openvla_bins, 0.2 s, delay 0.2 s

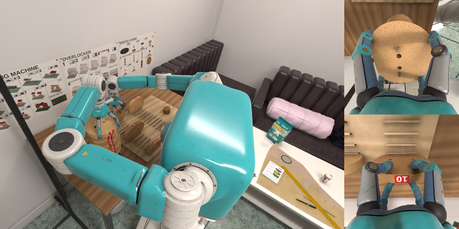R -368 -18 1178, -14 75 64, -97 1 -23, 51, tips 0 -32 123, 32 0 123, 0 33 123, -32 0 123. L -316 48 823, -12 75 65, 98 -4 21, 126, tips 0 71 123, 72 0 122, 0 -71 123, -68 0 124. Base. Camera 917, 13 -75 -65

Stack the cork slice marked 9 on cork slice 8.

128 128 128 128 128 128 74 128 130 128 126 128 128 128 126 128 129 128 128 128 127 127 128 128 128 255 128 148 125 157 126 125 128 100 126 99 126 127 128 128 128
